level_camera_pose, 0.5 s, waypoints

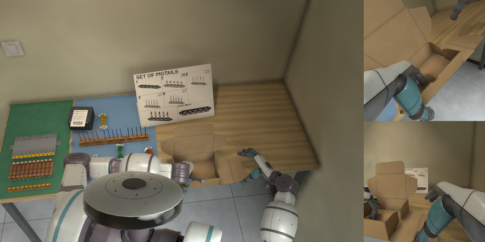R 315 1515 945, -65 72 25, -3 -36 93, 119, tips 22 -13 152, 30 128 154, 6 131 154. L 44 1575 895, -2 99 -11, -15 -11 -98, 80, tips 21 -8 153, 30 -108 155, 6 -109 154. Base. Camera 2403, 1 78 63, 100 -1 0
R579879486435572525497464593119t500500500i500500500m500500500 L511894474498599489485489402080t500500500i500500500m500500500 B500500500

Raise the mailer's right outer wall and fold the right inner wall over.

R586886484427549549525453585119i500502500m500499500 L511895473497599487485486402081t500501500i501500500m500499501
